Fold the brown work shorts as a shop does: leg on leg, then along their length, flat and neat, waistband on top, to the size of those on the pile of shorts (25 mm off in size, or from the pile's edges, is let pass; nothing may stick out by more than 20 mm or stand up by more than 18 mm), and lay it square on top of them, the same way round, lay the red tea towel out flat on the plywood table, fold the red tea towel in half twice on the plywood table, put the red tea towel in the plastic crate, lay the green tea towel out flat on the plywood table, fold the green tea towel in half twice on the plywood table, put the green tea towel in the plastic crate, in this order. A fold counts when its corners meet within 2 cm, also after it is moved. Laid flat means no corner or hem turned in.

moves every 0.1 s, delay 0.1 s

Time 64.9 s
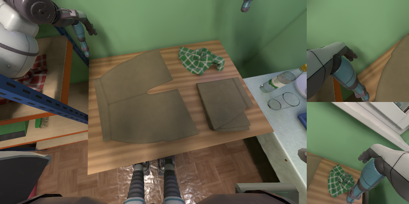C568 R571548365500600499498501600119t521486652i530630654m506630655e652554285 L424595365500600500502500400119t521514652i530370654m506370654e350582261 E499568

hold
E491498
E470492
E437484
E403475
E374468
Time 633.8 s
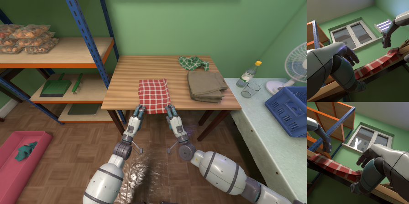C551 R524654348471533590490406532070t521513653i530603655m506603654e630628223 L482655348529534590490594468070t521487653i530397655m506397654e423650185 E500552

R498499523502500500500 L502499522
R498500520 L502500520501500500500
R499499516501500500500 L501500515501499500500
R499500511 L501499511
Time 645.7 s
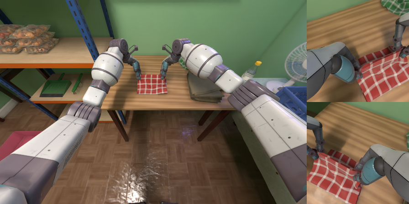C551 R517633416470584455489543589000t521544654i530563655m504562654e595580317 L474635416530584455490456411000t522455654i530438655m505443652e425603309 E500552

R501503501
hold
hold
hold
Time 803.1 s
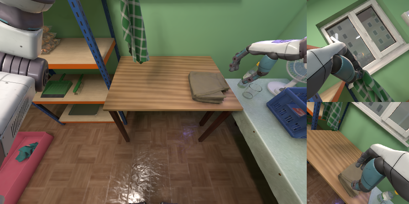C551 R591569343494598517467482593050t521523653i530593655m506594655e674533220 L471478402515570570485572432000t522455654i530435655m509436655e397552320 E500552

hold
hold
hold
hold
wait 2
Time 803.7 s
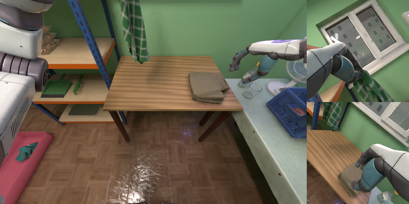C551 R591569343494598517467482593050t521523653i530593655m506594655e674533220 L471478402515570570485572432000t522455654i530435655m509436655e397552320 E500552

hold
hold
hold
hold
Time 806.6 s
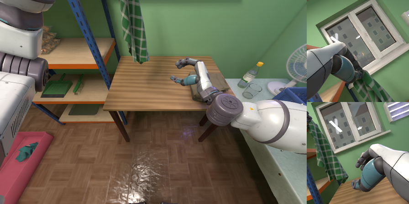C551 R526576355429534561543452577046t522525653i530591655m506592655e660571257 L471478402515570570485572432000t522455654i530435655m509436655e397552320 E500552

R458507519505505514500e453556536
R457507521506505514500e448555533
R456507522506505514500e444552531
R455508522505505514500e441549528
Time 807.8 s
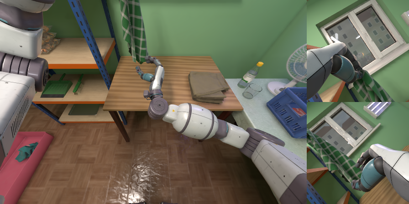C551 R488580374433495574571466562046t522525653i530591655m506592655e610615284 L471478402515570570485572432000t522455654i530435655m509436655e397552320 E500552

hold
hold
hold
hold
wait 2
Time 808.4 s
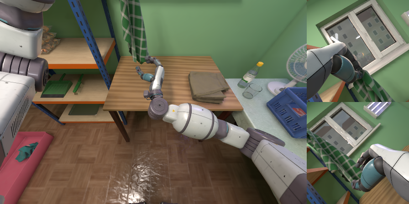C551 R488580374433495574571466562046t522525653i530591655m506592655e610615284 L471478402515570570485572432000t522455654i530435655m509436655e397552320 E500552

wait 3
R498500503t500502500i500496500m500497500
R495500506t500504500i500495500m500495500
R492499509t500504500
R490499511i500497499m500499499
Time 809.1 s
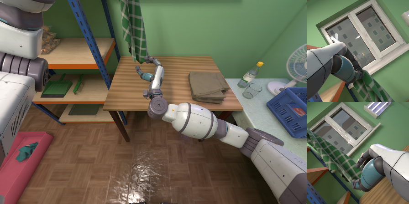C551 R487580375433495574571466562042t522526653i530588655m506589655e609615285 L471478402515570570485572432000t522455654i530435655m509436655e397552320 E500552

R489499512t501511498i499492498m500496499
R489500512t500501500i500501500m500499500e489498510
R489500512t500504499i500498500m500498500e490497510
R489499513t499496501i500504501m500501501
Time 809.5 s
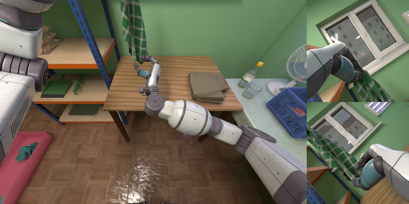C551 R483580380433495574571466562029t522534652i530582654m506585654e604615288 L471478402515570570485572432000t522455654i530435655m509436655e397552320 E500552

R489500512
R489500512m500501500
R490500511
R492499510
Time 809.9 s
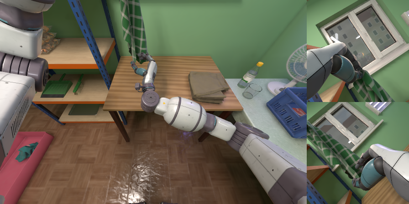C551 R478580385433495574571466562035t522530653i530586655m506586655e599615291 L471478402515570570485572432000t522455654i530435655m509436655e397552320 E500552

R493499508
R495500506e492504500
Re495504498
hold
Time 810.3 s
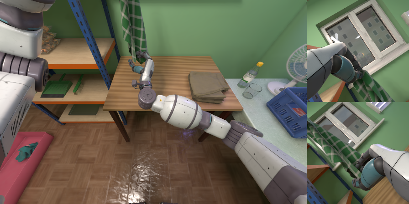C551 R475580389433495574571466562035t521530653i530586655m506586654e595616293 L471478402515570570485572432000t522455654i530435655m509436655e397552320 E500552

R500499499
hold
hold
hold
hold
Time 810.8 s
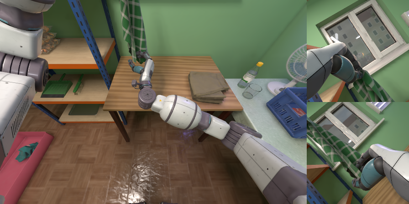C551 R475580389433495574571466562035t521530653i530586655m506586654e595617292 L471478402515570570485572432000t522455654i530435655m509436655e397552320 E500552

hold
hold
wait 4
R500499502t500502500i500498500m500499500
R500498503t500506500i500495500m500495500
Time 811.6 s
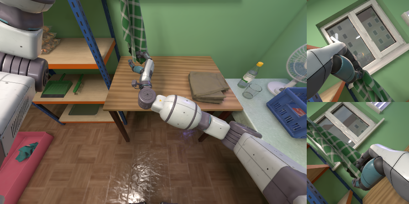C551 R475580389433495574571466562035t521530653i530586655m506586654e594617292 L471478402515570570485572432000t522455654i530435655m509436655e397552320 E500552

R500498503i500495500
R500498503t500505500i500495500m500495500
R500498503t500504500i500495500m500495500
R501498503t500504500i500495500m500495500
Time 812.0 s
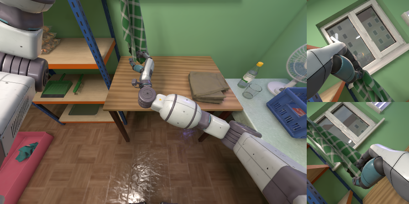C551 R475579390433495574571466562024t522536653i530580655m506581654e594616293 L471478402515570570485572432000t522455654i530435655m509436655e397552320 E500552

R501499503t500504500i500495500m500495500
R501498503t500504500i500494500m500495500
Rt500504500i500494500m500495500
Rt500505500i500494500m500495500
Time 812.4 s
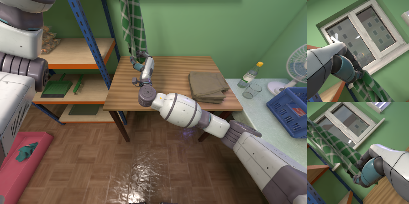C551 R475579391433495574571466562013t522541653i530574655m506575654e594616294 L471478402515570570485572432000t522455654i530435655m509436655e397552320 E500552

Rt499505500i500494500m500495500
Rt499505500i500494500m500495500
Rt500505500i500494500m500495500
Rt500505500i500494499m500495500
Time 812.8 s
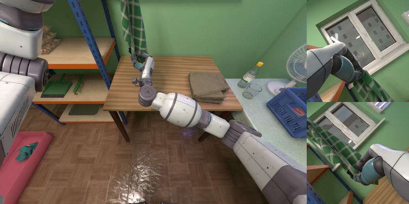C551 R475578391433495574571466562001t521546653i530566655m506568655e594616294 L471478402515570570485572432000t522455654i530435655m509436655e397552320 E500552

Rt500506500m500495500
Ri500496499m500495500
Rt502517494i499487495m500496498
Rt503531488i499478491m501491495
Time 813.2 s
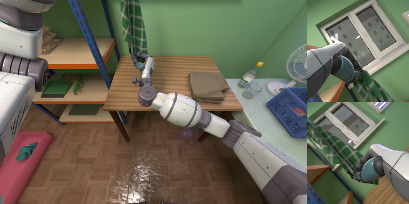C551 R475579391433495574571466562000t521548655i530566656m506563655e594616294 L471478402515570570485572432000t522455654i530435655m509436655e397552320 E500552

Rt505541481i498471487m501488493
Rt506540481
hold
hold
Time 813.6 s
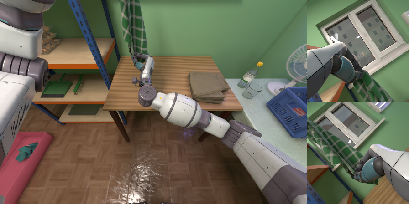C551 R475579391433495574571466562000t521550654i529564655m505561654e594616294 L471478402515570570485572432000t522455654i530435655m509436655e397552320 E500552

hold
hold
hold
hold
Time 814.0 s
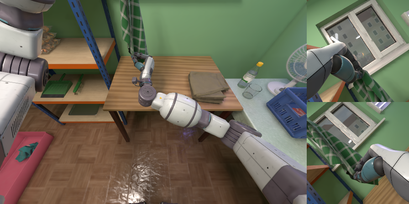C551 R475579391433495574571466562000t521550654i530563655m505560654e594616294 L471478402515570570485572432000t522455654i530435655m509436655e397552320 E500552

hold
hold
hold
hold
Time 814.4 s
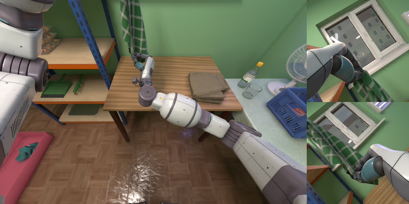C551 R475578391433495574571466562000t521550654i530563655m505560654e594616294 L471478402515570570485572432000t522455654i530435655m509436655e397552320 E500552

hold
hold
hold
hold
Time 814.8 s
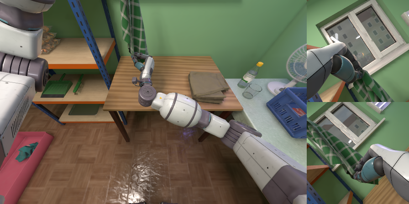C551 R475578391433495574571466562000t521550654i530563655m505560654e594616294 L471478402515570570485572432000t522455654i530435655m509436655e397552320 E500552

hold
hold
hold
hold
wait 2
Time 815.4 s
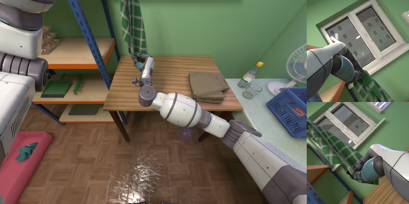C551 R475579391433495574571466562000t521550654i530563655m505560654e594616294 L471478402515570570485572432000t522455654i530435655m509436655e397552320 E500552

hold
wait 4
R507497499499500497500 L497501501
R516492498499500494500 L495503503500501499500
R527487498498499491500e534480500 L492507505499501498500
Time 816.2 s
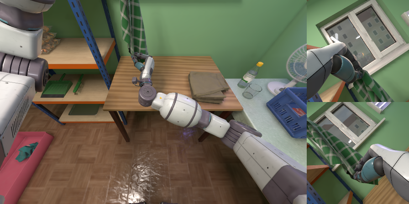C551 R476578391433496574570465562000t521550654i530563655m505560654e595615293 L471478402515570570485572432000t522455654i530435655m509436655e396552320 E500552

R532485498498499489500e541473501 L490509506499502498500
R535483500498500488500e542469500 L488512507
R533485501498500487500e539469498 L487514508499502498500
R532485503498500487500e537468498 L487515508
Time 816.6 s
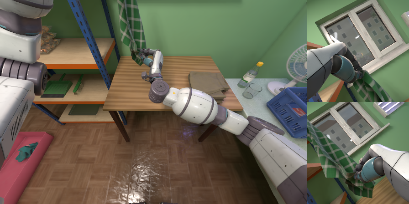C551 R488573390433507574565457563000t521550654i530563655m505560654e610606293 L467482405518570569484571432000t522455654i530435655m509436655e394556318 E500552

R531486505498500487500e535467498 L487516509499502498500
R529486506498500487500t505538482e532467498 L488518509499502498500
R528486507498499487500e530467497 L487518510
R527488509497499487500e528467497 L487522510499501498500
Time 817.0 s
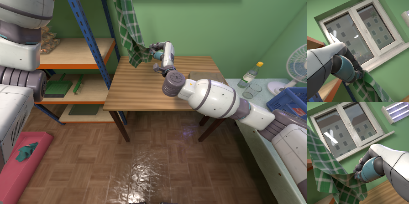C551 R501568392435521573556447564000t521551654i530563655m505560654e624593293 L462488408522570568485571431000t522455654i530435655m509436655e391561315 E500552

R527488512497500487500e525466497 L486523511499502498500
R527487515498500487500e522465498 L485526512499502498500
R527488518498500487500e520465498 L484528513500502498500
R526489520497500487500 L485532514499502498500
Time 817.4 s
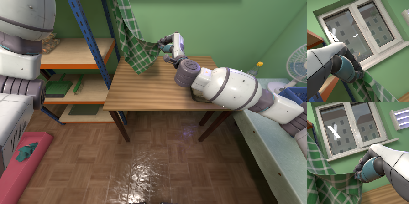C551 R512563397440534572545440566000t521551654i530563655m505560654e634580292 L457497412525571566485570430000t522455654i530435655m509436655e387568311 E500552

R525489522497500487500 L486533514499501498500
R523490523498500486500 L487534514499501498500
R521492523498500486500 L488534514499502498500
R518494522498500487500e506472503 L489533513500502498500
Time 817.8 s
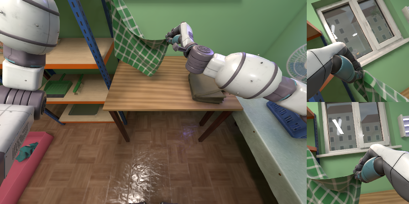C551 R522560406448547571534435568000t520551654i530563655m505560654e640567291 L451511418528571565486570430000t522455654i530435655m509436655e384577306 E500552

R515496521497500488500 L491533513500502498500
R514497520497500488500 L493532512499501498500
R513498520498500488500 L494532512499501498500
R513499520498500488500 L495532512499501498500
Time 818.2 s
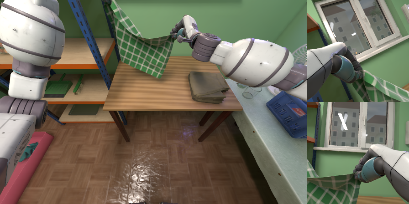C551 R529558415457558569522432570000t520551654i530563655m505561654e641558293 L448524423532571563486570430000t522455654i530435655m509436655e383584301 E500552

R511499520498500488500 L495533512499502499500
R510498520498500488500e497478508 L495532511500502499500
R509498520498500489500e495479509 L495533511500502498500
R508498520498500489500e494481509 L496534511
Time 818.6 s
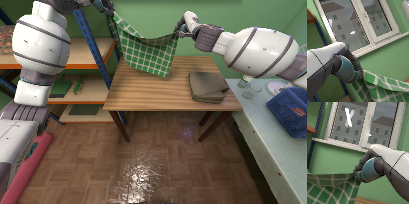C551 R534558423467566568510431572000t520551653i530563655m505561654e640550296 L445537428535571562485569429000t522455654i530435655m509436655e383590297 E500552

R507499519498500489500e493483509 L497533511499501498500
R506500518498500489500e493483509 L499532510
R505499516498500490500e492485509 L499528509499501499500
R503499513499500492500e493488508 L499522507500501499500
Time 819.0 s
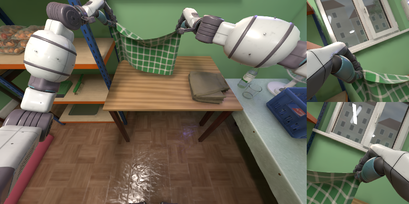C551 R538558431477571566500432573000t520551653i530563655m505561654e638543299 L444551432538570560486569429000t522455654i530435655m509436655e384596294 E500552

R502498509499500495500 L499515505500501499500
R501500504499500497500 L500509502
hold
hold
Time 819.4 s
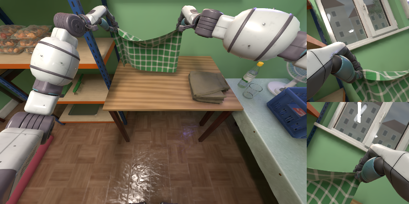C551 R539557434483574565494433574000t520552653i530563655m505561654e636539302 L444558434539570560486569429000t522455654i530435655m509436655e384598293 E500552

hold
hold
hold
hold
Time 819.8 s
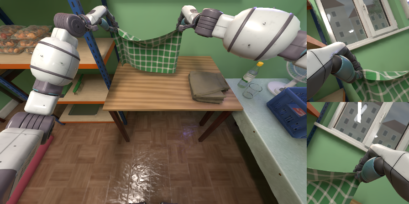C551 R539558434483574565494434574000t520552653i530563655m505561654e635539302 L444557434539570560486569429000t522455654i530435655m509436655e384598293 E500552

hold
hold
hold
hold
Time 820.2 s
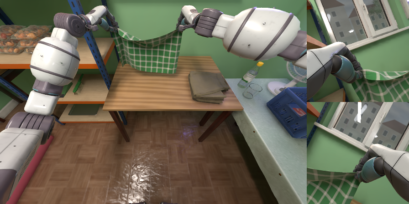C551 R539558434483574565494434574000t520552653i530563655m505561654e635539302 L444557434539570560486569429000t522455654i530435655m509436655e384598293 E500552

hold
hold
hold
hold
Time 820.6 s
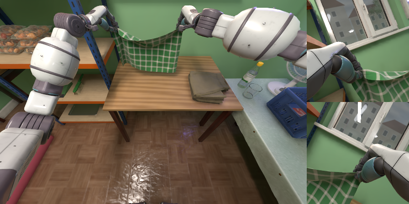C551 R539558434483574565494434574000t520552653i530563655m505561654e635539302 L444557434539570560486569429000t522455654i530435655m509436655e384598293 E500552

hold
hold
hold
hold
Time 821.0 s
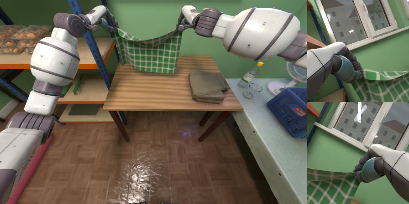C551 R539558434483574565494434574000t520552653i530563655m505561654e635539302 L444557434539570560486569429000t522455654i530435655m509436655e384598293 E500552

hold
hold
hold
hold
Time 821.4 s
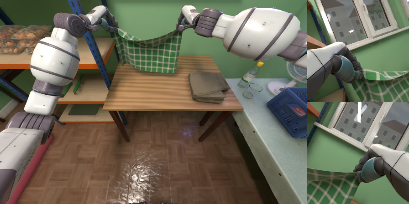C551 R539558434483574565494434574000t520552653i530563655m505561654e635539302 L444557434539570560486569429000t522455654i530435655m509436655e384598293 E500552

hold
hold
hold
hold
hold
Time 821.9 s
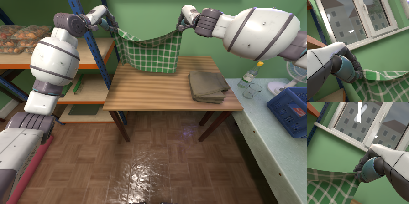C551 R539558434483574565494434574000t520552653i530563655m505561654e635539302 L444557434539570560486569429000t522455654i530435655m509436655e384598293 E500552

hold
hold
hold
hold
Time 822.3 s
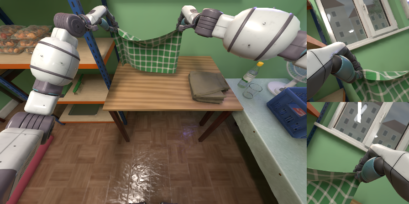C551 R539558434483574565494434574000t520552653i530563655m505561654e635539302 L444557434539570560486569429000t522455654i530435655m509436655e384598293 E500552

R504500507 L501501507500498501500
R508500515 L502502514499496502500
R512501522501501500500 L503505522498494503500
R513501525 L504508525498492504500
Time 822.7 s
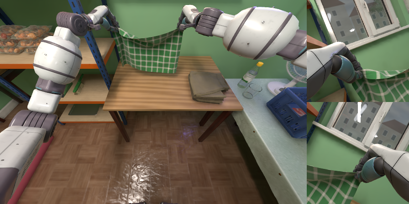C551 R541557438483574565494434574000t520552653i530563655m505561654e635539303 L445558438536571560487568428000t522455654i530435655m509436655e386597295 E500552

R512501523e493497506 L504511523499491505500
R510499518501500499500 L503511517499492505500
R507500509501501499500 L501513510498493505500
R504505503 L500516504498495504500
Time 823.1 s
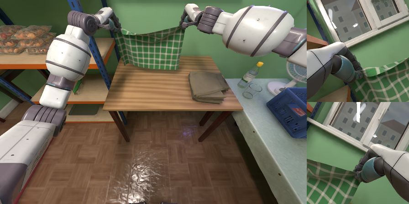C551 R546558447484574566494433574000t520552653i530563655m505561654e632539305 L445563446525575562491565425000t522455654i530435655m509436655e393597300 E500552

R502511500 L499519501498498503500
R502520499 L498523500497500502500
R501527498501501499500 L499525499497501502500
R501530498e500517499 L499526499497501502500
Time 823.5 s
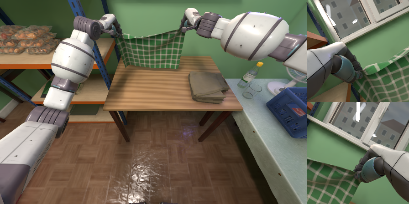C551 R547564447485574566494433574000t520552653i530563655m505561654e632542305 L445571447520578559491562422000t522455654i530435655m509436655e395599300 E500552

R500528497 L499524498497501501500
R501524496 L499521497497501501500
R501521494 L500518495497502501500
R501519492 L500517493497502502500
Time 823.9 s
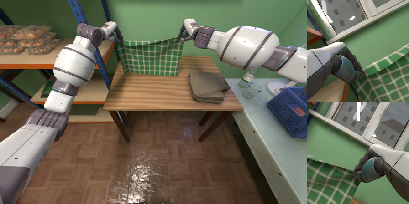C551 R547574446486573567494432573000t520552653i530563655m505561654e632548304 L445580445520581556488558420000t522455654i530435655m509436655e394601298 E500552

R501519489 L500517491497502502500
R501518488e505510493 L500516490497501501500
R501518486500501500500e506509492 L500516488496501501500
R500517484e506509492 L500516487496501502500
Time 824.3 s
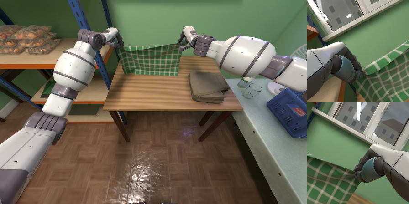C551 R548582441486573567494432573000t520552653i530563655m505561654e634554301 L445588442519583552485555418000t522455654i530435655m509436655e392603295 E500552

R499518482e507510491 L500516485497502502500
R500515481e508509490 L500515484497502502500
R500516480e509508489 L500514483497502501500
R499516479 L501513483497501501500
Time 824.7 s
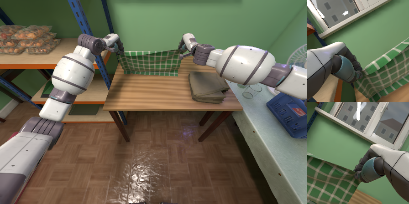C551 R548589434487573567495432573000t520552653i530563655m505561654e637558297 L445594435518586548482551416000t522455654i530435655m509436656e389605291 E500552

R499517479 L501514483496501502500
R500516479 L501514483496502502500
R500516479500500499500 L501514483496502501500
R499516479 L501515482497502501500
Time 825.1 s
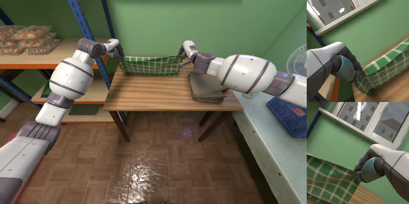C551 R547596425487573567495432573000t520552653i530563655m505561654e641562293 L445600428517588543479546414000t522455654i530435655m509436656e386607287 E500552

R500516480e506507490 L500513483497501502500
R500515481500501500500e506506491 L500514484496501502500
R500516482e505507491 L500514485496502502500e490500491
R499518482500500500500e505508491 L500515485496502502500e490499491
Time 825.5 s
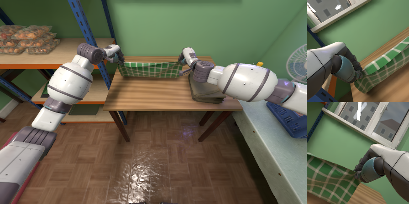C551 R547602417487573567495432573000t520552653i530563655m505561654e643565288 L445606421516591539477542412000t522455654i530435655m509436656e383609282 E500552

R500516483e505507490 L500514486496502502500
R500517482e504508491 L501516485495502502500
R500516483e504508491 L501515485495502502500
R500517483e504508491 L500514485496502502500
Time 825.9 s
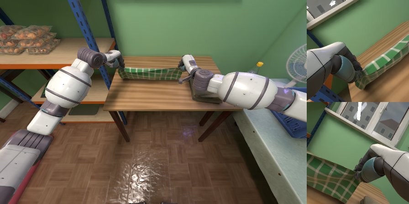C551 R547609410487573568495431573000t520552653i530563655m505561654e645568284 L445612415514593534473536411000t522455654i530435655m509436656e380609279 E500552

R500516483500501500500e504507491 L500514486496502502500
R500517482e504508491 L500515485495502502500
R500515482e504507491 L501514485495502502500
R501517482500500499500e504507491 L501515485495502502500
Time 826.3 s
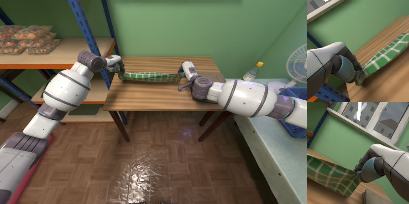C551 R547615403488572568496431573000t520552653i530563655m505561654e647571281 L445618408512595528470530410000t522455654i530436655m509436656e377609276 E500552

R500515483e503507491 L500514485496502502500
R500516482e503507491 L500514485496502502500
R499515482e503507491 L500515484495502502500
R500516481500501500500e503507491 L501515484495502502500
